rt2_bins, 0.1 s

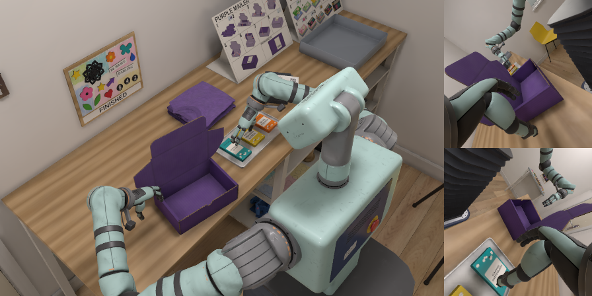R 476 -215 908, 17 1 -99, -8 100 0, 71, tips 13 -3 104, 18 81 105, 4 81 105. L 457 214 931, 2 -18 -98, -7 98 -18, 64, tips 12 -1 104, 18 -77 106, 3 -77 106. Base. Camera -201 601 1974, 47 -49 -73, -72 -69 0

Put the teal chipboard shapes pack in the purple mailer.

0 128 127 128 128 128 128 31 128 128 128 128 128 128 128 128 128 128 127 128 128 128 128 53 128 128 128 128 128 128 128 128 128 128 128 128
